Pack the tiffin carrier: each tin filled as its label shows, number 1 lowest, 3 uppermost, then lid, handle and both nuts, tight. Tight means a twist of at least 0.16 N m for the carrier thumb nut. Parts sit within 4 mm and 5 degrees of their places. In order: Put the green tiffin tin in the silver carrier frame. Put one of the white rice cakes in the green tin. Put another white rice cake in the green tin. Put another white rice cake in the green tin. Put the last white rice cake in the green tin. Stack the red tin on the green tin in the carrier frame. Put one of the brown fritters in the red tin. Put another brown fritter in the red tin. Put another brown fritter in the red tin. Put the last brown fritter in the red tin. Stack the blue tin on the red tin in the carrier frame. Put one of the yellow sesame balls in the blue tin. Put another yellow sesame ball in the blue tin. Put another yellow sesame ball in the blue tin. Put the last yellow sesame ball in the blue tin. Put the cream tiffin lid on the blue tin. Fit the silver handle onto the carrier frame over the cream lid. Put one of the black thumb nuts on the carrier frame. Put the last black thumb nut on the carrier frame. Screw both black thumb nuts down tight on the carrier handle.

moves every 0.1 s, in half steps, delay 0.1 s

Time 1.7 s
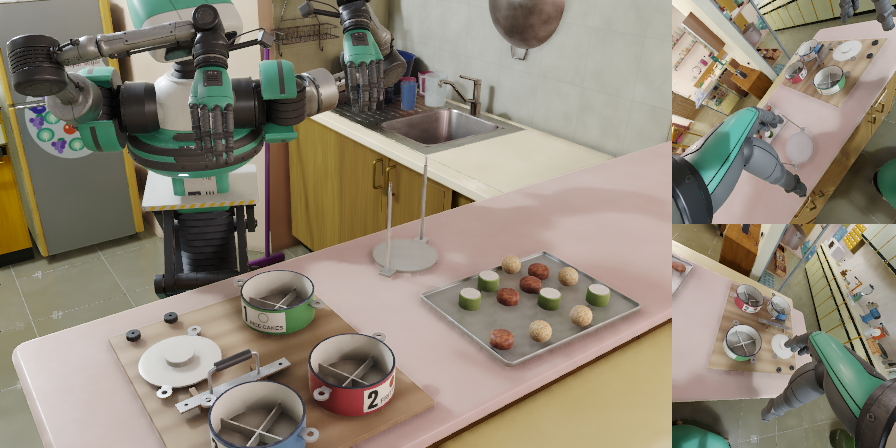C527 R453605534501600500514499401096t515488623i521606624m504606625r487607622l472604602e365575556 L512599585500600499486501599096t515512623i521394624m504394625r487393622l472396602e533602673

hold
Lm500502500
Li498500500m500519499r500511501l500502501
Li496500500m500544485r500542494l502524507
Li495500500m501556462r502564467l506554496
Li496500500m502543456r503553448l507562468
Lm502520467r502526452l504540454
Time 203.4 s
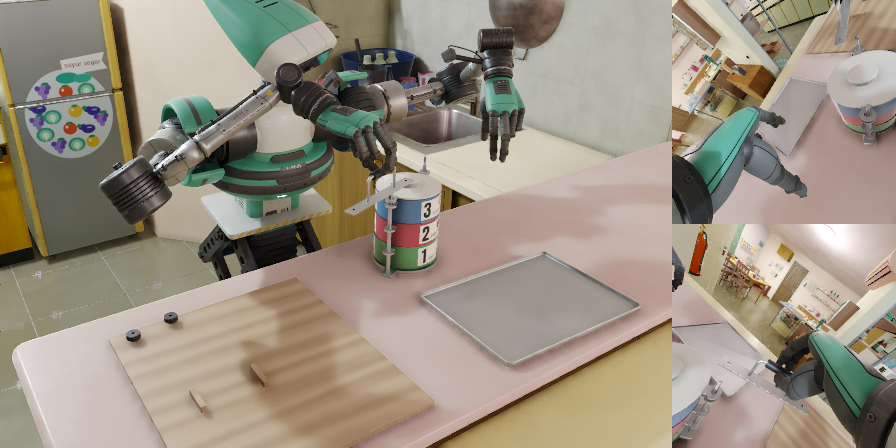C527 R525611527539590482574458448010t516537623i522563625m504562622r490540566l479539559e421617513 L584622576500600500497500600096t515512623i523398625m506394625r490460566l479461559e582615673

R546486598500488500500e574470508
R543492597500488500500e567468511
R539500593502488499500
R532506585502490499500
R522508566500492500500
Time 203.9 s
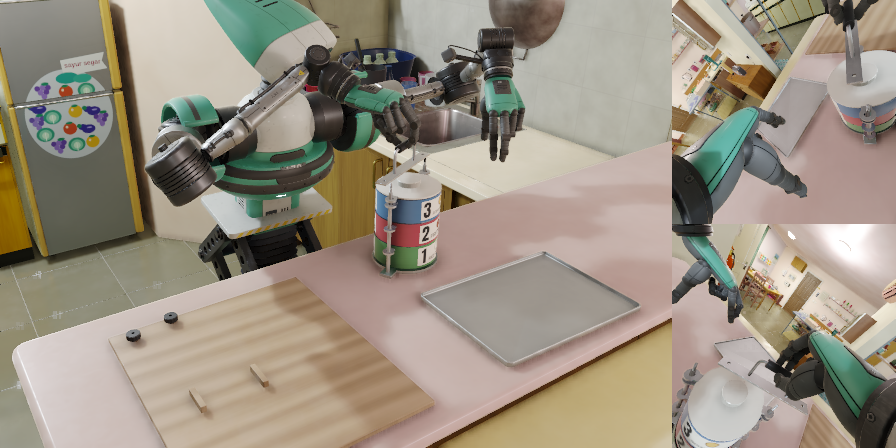C527 R536610550540591487579458455010t516537623i523563625m504562622r490540566l479539559e436611515 L584622576500600500497500600096t515512623i523398625m506394625r490460566l479461559e582615673

R514506543
R506502520
R501500506
hold
hold
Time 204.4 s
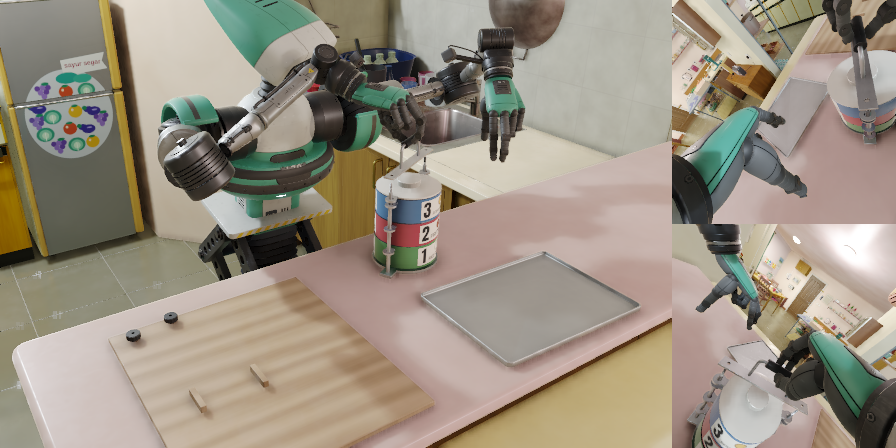C527 R539611558541591488580458458010t516537623i523563625m504562622r490540566l479539559e444610517 L584622576500600500497500600096t515512623i523398625m506394625r490460566l479461559e582615673

hold
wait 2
R497504499
R497510499502498499500
R498512501
R498510501
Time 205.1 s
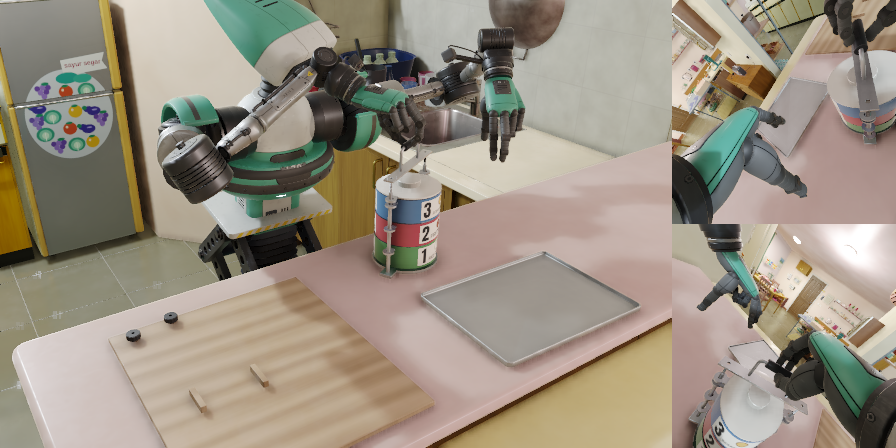C527 R538613558541590489581458458010t516537623i523563625m504562622r490540566l479539559e443611517 L584622576500600500497500600096t515512623i523398625m506394625r490460566l479461559e582615673

R500510500
R500510500
R498508501
R498508501
hold
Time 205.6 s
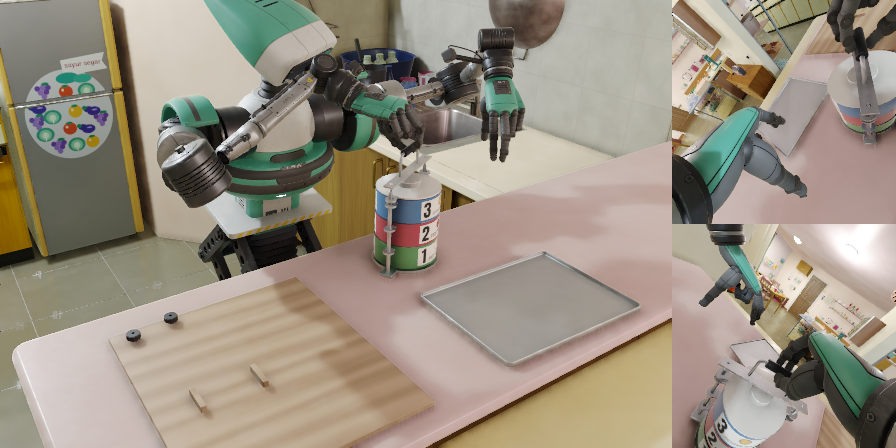C527 R538615558541590489580458458010t516537623i523563625m504562622r490540566l479539559e442612516 L584622576500600500497500600096t515512623i523398625m506394625r490460566l479461559e582615673

hold
hold
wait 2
R500504500
R498510501
R498514501
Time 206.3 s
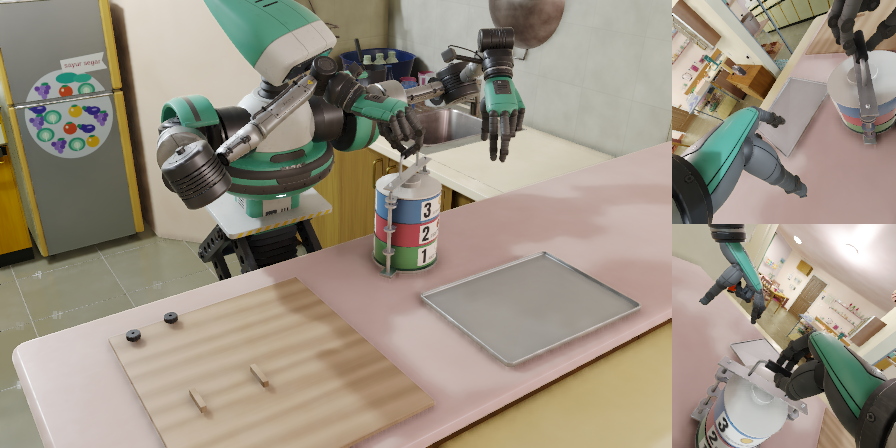C527 R539617558541590489581458458010t516537623i523563625m504562622r490540566l479539559e442613516 L584622576500600500497500600096t515512623i523398625m506394625r490460566l479461559e582615673

R498512501
R500508500
R500502500
hold
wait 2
Re504510500
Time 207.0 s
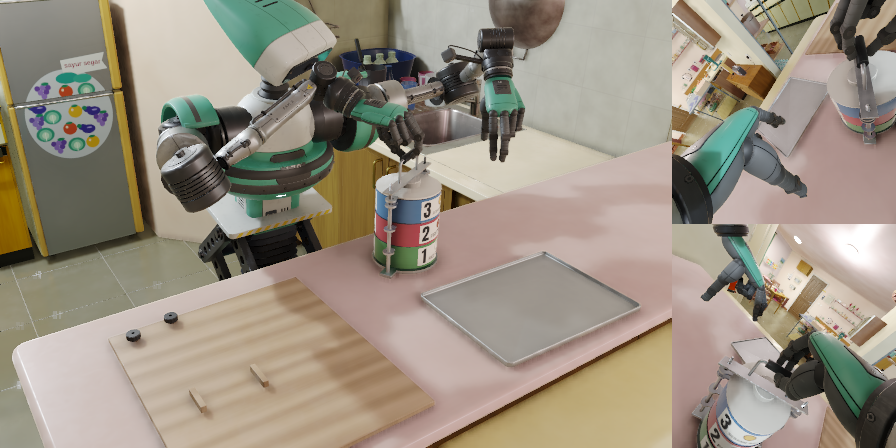C527 R538619558541590489580458458010t516537623i523563625m504562622r490540566l479539559e442614516 L584622576500600500497500600096t515512623i523398625m506394625r490460566l479461559e582615673

Re517534502
Re532556508
R501500502e535564511
Re535562515
Re525548514
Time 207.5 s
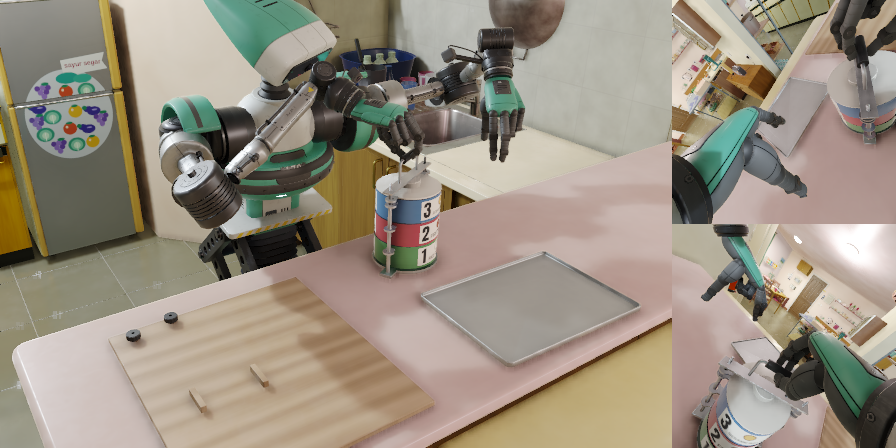C527 R538619558541590489580458458010t516537623i523563625m504562622r490540566l479539559e447624517 L584622576500600500497500600096t515512623i523398625m506394625r490460566l479461559e582615673

hold
hold
hold
Rt500506498i500496499m500497499
Rt500499500i500499500m500499500
Ri500501500m500501500
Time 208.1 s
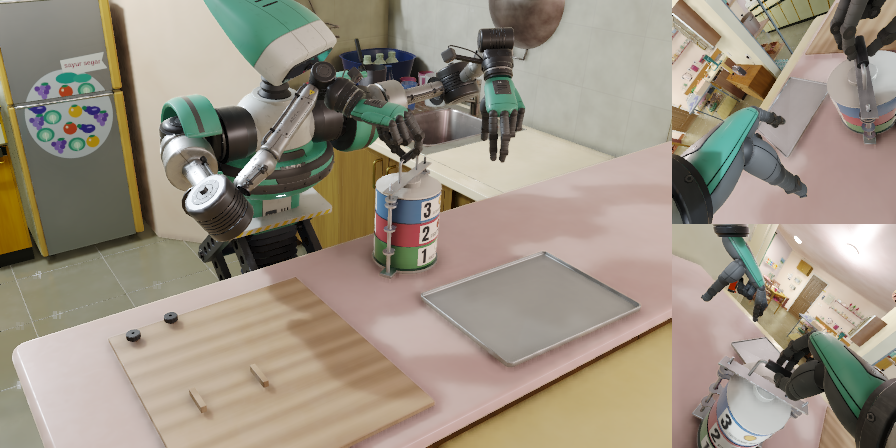C527 R538619558541590489580458458011t516536623i523563625m504562622r490540566l479539559e450630519 L584622576500600500497500600096t515512623i523398625m506394625r490460566l479461559e582615673

Rt500499500i500502500m500502500
Rt500498500i500503500m500503500
Rt500497500i500503500m500503500
R500500500t499489501i500507500m501509501
Rt499489501m501508502
Rt499490501i501505500m502505502
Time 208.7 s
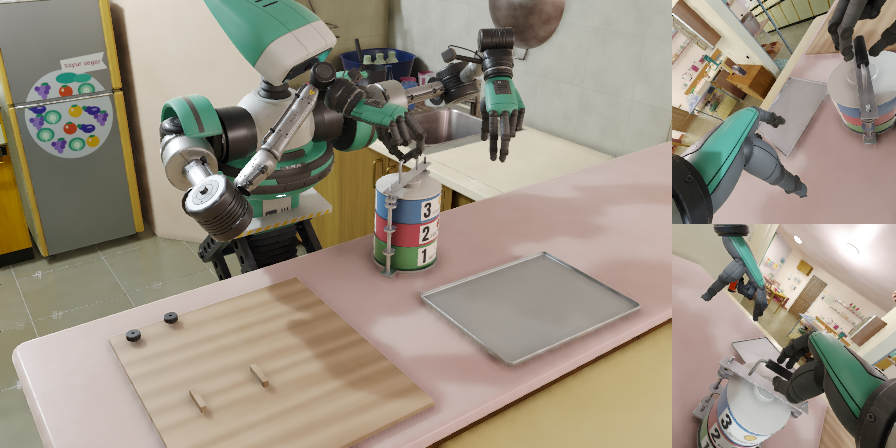C527 R538619558541590489580458458025t516529623i523569625m504569623r490540566l479539559e450630519 L584622576500600500497500600096t515512623i523398625m506394625r490460566l479461559e582615673

hold
R494484497t500497501
R485460490501498502500
R466458475500494504500t500499500
R441486457502492508500m501501501
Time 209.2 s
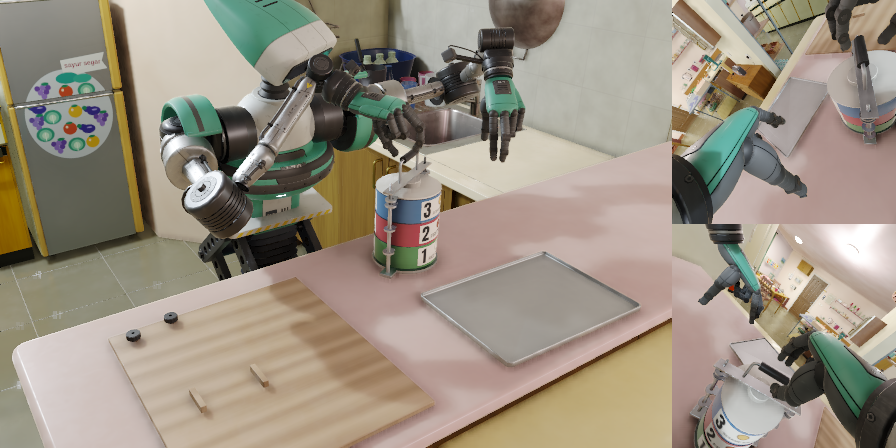C527 R536614557540591489581459459036t515521625i524573625m506572625r490540566l479539559e450629519 L584622576500600500497500600096t515512623i523398625m506394625r490460566l479461559e582615673

R421512445503490510500
R415528443503488510500
R415534448500488509500
R417536451500490509500
R417534451501490511500
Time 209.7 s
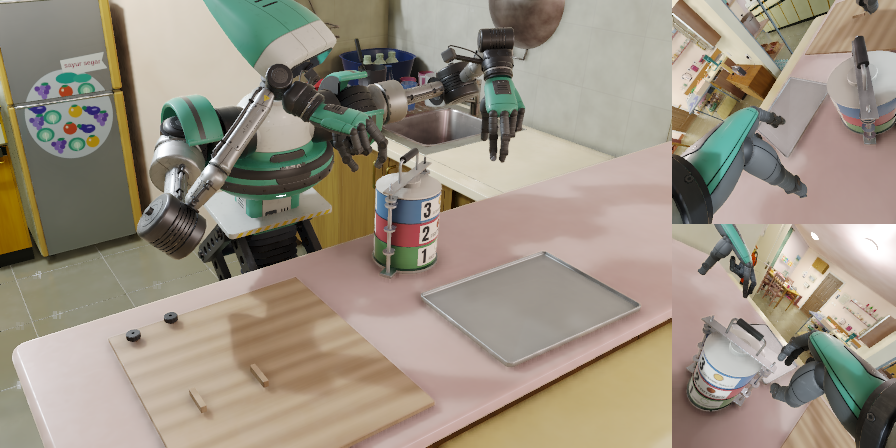C527 R515619543534594494588466466037t515521624i524573625m507573626r490540566l479539559e429637514 L584622576500600500497500600096t515512623i523398625m506394625r490460566l479461559e582615673

R417536451502490512500
R417536451501488511500
R416536450501488511500
R416536450501490511500
R417536451501490511500
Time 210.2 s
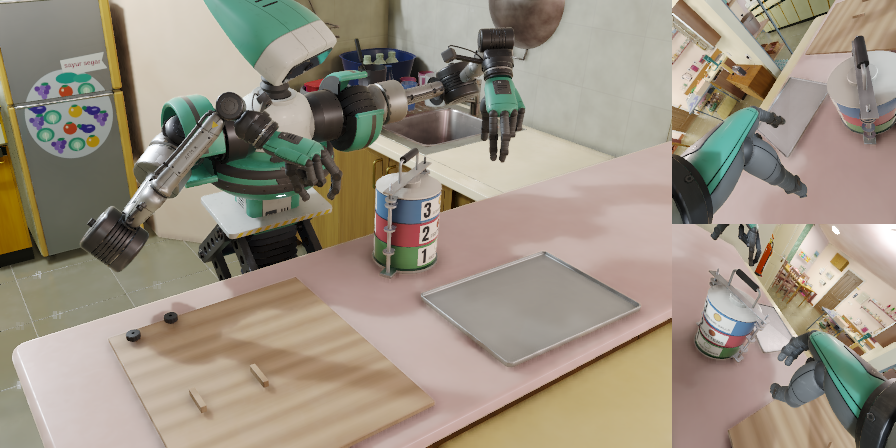C527 R492629530525597498594475475037t515521624i524573625m507573626r490540566l479539559e400646520 L584622576500600500497500600096t515512623i523398625m506394625r490460566l479461559e582615673

R417536451501490511500e414514551
R417538451501490511500e428518552
R418540453501490511500e443524551
R418542453501488511500e462532548
R418544453501488511500e476538545
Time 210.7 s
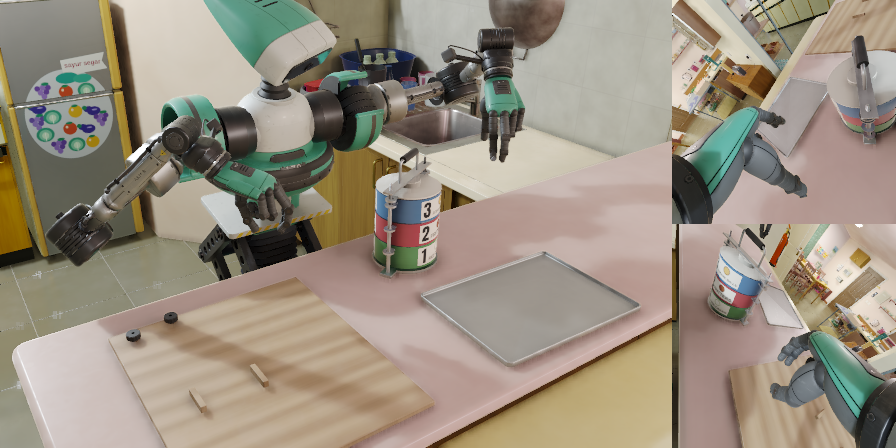C527 R467641516516599501598484486037t515521624i524573625m507573626r490540566l479539559e377653536 L584622576500600500497500600096t515512623i523398625m506394625r490460566l479461559e582615673

R419546455498490510500e485538540
R418548458498490510500
R418548458499490512500
R420548457499490512500
R421550458499490512500e476500531
